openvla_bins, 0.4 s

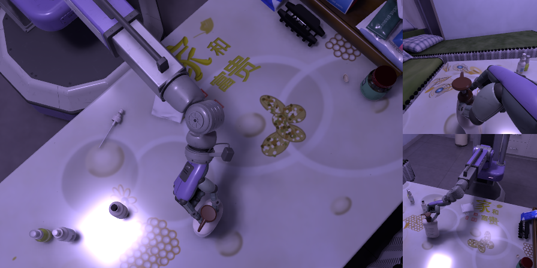R 11 182 1068, 43 74 52, -80 58 -16, 8, tips 18 26 121, 18 67 123, 7 32 70, -8 28 65, -17 31 56. Camera 1249, 0 -26 -96

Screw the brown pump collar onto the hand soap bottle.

129 128 128 127 149 203 0 128 128 128 128 128 128 128 128 128 128 128 128 128 128 128
